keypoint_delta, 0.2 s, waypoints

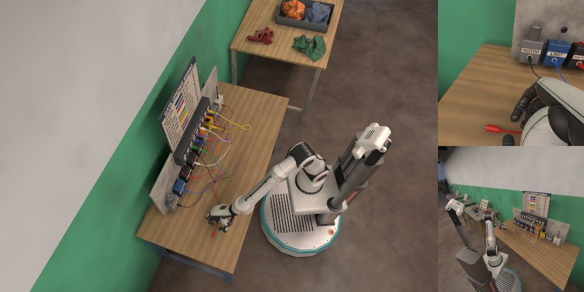R -108 1782 470, -14 89 -43, -84 12 53, 13, tips 24 42 155, 25 92 156, 9 62 105, -14 57 94, -30 56 85. Base. Camera 1819, -5 87 50, 100 5 0

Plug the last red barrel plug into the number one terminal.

R492505490504499498496500502t500500500i500499500m500500500r500500499l500499499 B500500500
